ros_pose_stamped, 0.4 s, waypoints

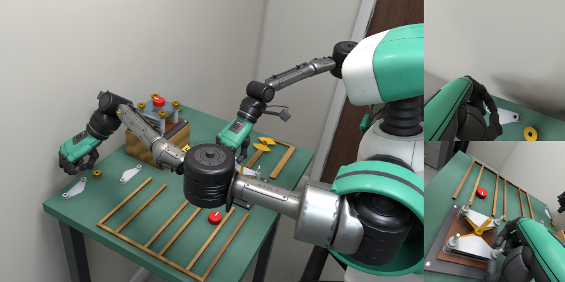R 437 -50 37, -5 2 -100, 26 97 1, 13, tips 17 28 106, 17 67 108, 7 44 74, -10 40 66, -22 39 60. L 756 216 47, 0 0 -100, -65 -76 0, 0, tips 17 -39 106, 19 -51 107, 7 -43 68, -10 -41 61, -21 -40 55. Base. Camera 127 748 709, 36 -74 -57, -87 -48 8
right_pose: {position: {x: 0.4372, y: -0.0501, z: 0.0374}, orientation: {x: -0.131, y: -0.991, z: -0.008, w: 0.024}}
right_gripper: {position: 0.0126}
right_thumb: {thumb_x: 0.0173, thumb_y: 0.0276, thumb_z: 0.1064}
right_index: {index_x: 0.0174, index_y: 0.0667, index_z: 0.1079}
right_middle: {middle_x: 0.0065, middle_y: 0.0438, middle_z: 0.0740}
right_ring: {ring_x: -0.0098, ring_y: 0.0399, ring_z: 0.0656}
right_little: {little_x: -0.0216, little_y: 0.0392, little_z: 0.0595}
left_pose: {position: {x: 0.7562, y: 0.2162, z: 0.0466}, orientation: {x: 0.937, y: -0.348, z: -0.003, w: 0.000}}
left_gripper: {position: 0.0000}
left_thumb: {thumb_x: 0.0173, thumb_y: -0.0394, thumb_z: 0.1059}
left_index: {index_x: 0.0193, index_y: -0.0512, index_z: 0.1070}
left_middle: {middle_x: 0.0067, middle_y: -0.0433, middle_z: 0.0684}
left_ring: {ring_x: -0.0098, ring_y: -0.0411, ring_z: 0.0606}
left_little: {little_x: -0.0213, little_y: -0.0400, little_z: 0.0552}
base: {forward: 0.0000, left: 0.0000, turn_left: 0.000}

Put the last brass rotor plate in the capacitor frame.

right_pose: {position: {x: 0.4362, y: -0.0503, z: 0.0874}, orientation: {x: -0.131, y: -0.991, z: -0.008, w: 0.024}}
right_gripper: {position: 0.0131}
right_thumb: {thumb_x: 0.0172, thumb_y: 0.0277, thumb_z: 0.1064}
right_index: {index_x: 0.0175, index_y: 0.0665, index_z: 0.1080}
right_middle: {middle_x: 0.0066, middle_y: 0.0439, middle_z: 0.0743}
right_ring: {ring_x: -0.0099, ring_y: 0.0398, ring_z: 0.0656}
right_little: {little_x: -0.0214, little_y: 0.0392, little_z: 0.0589}
left_pose: {position: {x: 0.7562, y: 0.2162, z: 0.0466}, orientation: {x: 0.937, y: -0.349, z: -0.002, w: 0.001}}
left_gripper: {position: 0.0002}
left_thumb: {thumb_x: 0.0177, thumb_y: -0.0404, thumb_z: 0.1046}
left_index: {index_x: 0.0193, index_y: -0.0495, index_z: 0.1064}
left_middle: {middle_x: 0.0066, middle_y: -0.0433, middle_z: 0.0689}
left_ring: {ring_x: -0.0099, ring_y: -0.0412, ring_z: 0.0606}
left_little: {little_x: -0.0209, little_y: -0.0401, little_z: 0.0553}
base: {forward: 0.0001, left: 0.0001, turn_left: 0.000}
